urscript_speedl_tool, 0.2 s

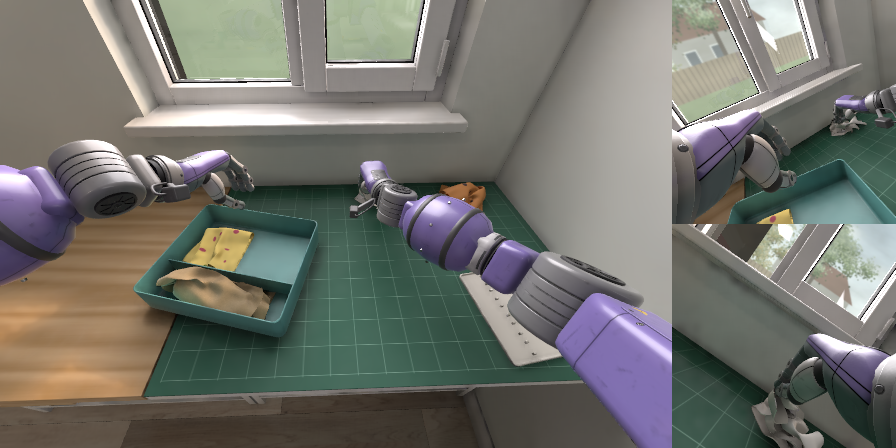R 76 430 584, -10 80 59, -11 -60 80, 0, tips 15 43 124, 21 50 126, 4 48 126, -12 47 122. L -183 312 395, 31 91 28, -17 34 -92, 25, tips 15 -27 124, 21 -67 126, 4 -67 125, -13 -67 122. Base. Head 2 45. Camera 515, 0 71 71, 100 0 0

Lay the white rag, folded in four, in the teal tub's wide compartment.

speedl(in_tool([0.007, -0.003, -0.082, 0.10, 0.09, 0.04]), a=5) # right
rq_move(255) # right
set_thumb([0.000, 0.000, 0.000]) # right
set_index([0.000, 0.000, 0.000]) # right
set_middle([0.000, 0.000, 0.000]) # right
set_ring([0.000, 0.000, 0.000]) # right
speedl(in_tool([0.000, 0.000, 0.000, 0.00, 0.00, 0.00]), a=5) # left
rq_move(189) # left
set_thumb([0.000, 0.000, 0.000]) # left
set_index([0.000, 0.000, 0.000]) # left
set_middle([0.000, 0.000, 0.000]) # left
set_ring([0.000, 0.000, 0.000]) # left
set_base([0.000, 0.000, 0.00])
set_head([0.00, 0.00])
